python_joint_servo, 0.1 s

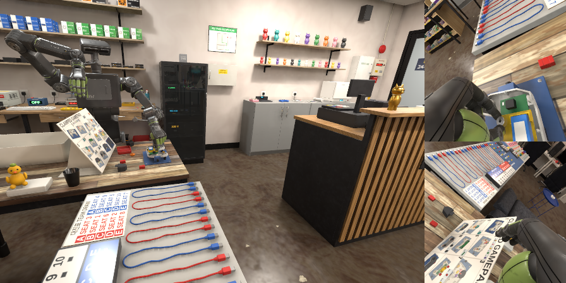R joints 142 24 -114 116 95 -69 87, 424 -44 1107, 0 0 -100, 100 0 0, 96, tips 15 -12 123, 21 106 124, 4 106 125, -13 107 122, -28 104 102. L joints 37 31 -26 85 20 -77 35, 597 310 805, -1 0 -100, -96 -28 1, 0, tips 13 -36 123, 16 -58 124, 7 -44 66, -10 -40 59, -21 -40 53. Torso joints 380. Base. Camera 1747 137 1244, -86 40 -32, 41 91 4
right.servo_j([2.481, 0.423, -1.985, 2.017, 1.666, -1.198, 1.526])
right.gripper.move(0.096)
right.move_thumb(0.015, -0.012, 0.123)
right.move_index(0.021, 0.106, 0.124)
right.move_middle(0.004, 0.106, 0.125)
right.move_ring(-0.013, 0.107, 0.122)
right.move_little(-0.028, 0.104, 0.102)
left.servo_j([0.646, 0.547, -0.447, 1.479, 0.357, -1.349, 0.611])
left.gripper.move(0.000)
left.move_thumb(0.013, -0.036, 0.123)
left.move_index(0.016, -0.058, 0.124)
left.move_middle(0.007, -0.044, 0.066)
left.move_ring(-0.010, -0.040, 0.059)
left.move_little(-0.021, -0.040, 0.053)
torso.move(0.380)
base.move(0.000, 0.000, 0.000)

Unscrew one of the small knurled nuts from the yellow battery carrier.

right.servo_j([2.481, 0.421, -1.985, 2.017, 1.667, -1.198, 1.527])
left.servo_j([0.652, 0.498, -0.451, 1.482, 0.222, -1.443, 0.786])
left.move_thumb(0.014, -0.037, 0.122)
left.move_index(0.016, -0.056, 0.124)
left.move_middle(0.007, -0.044, 0.067)
left.move_ring(-0.009, -0.040, 0.060)
